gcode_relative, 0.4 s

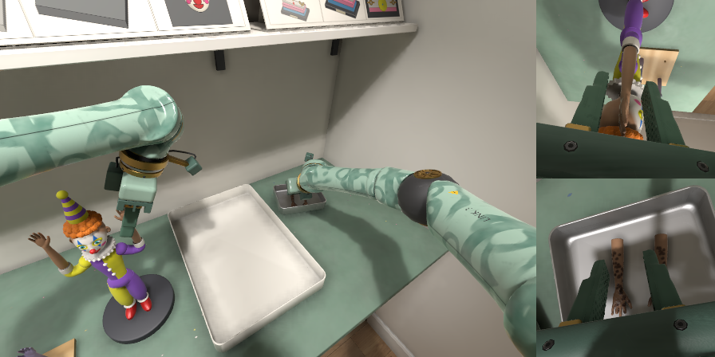R 713 -384 50, 61 -14 -78, -24 -97 -1, 34. L 532 87 275, 1 46 -89, -100 4 1, 34. Base. Camera 161 -34 600, 73 -31 -61, -39 -92 0

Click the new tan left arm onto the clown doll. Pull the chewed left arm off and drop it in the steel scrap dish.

T1 G91 G1 X-4.0 Y1.1 Z23.8
T2 G91 G1 X-20.7 Y-38.2 Z10.9
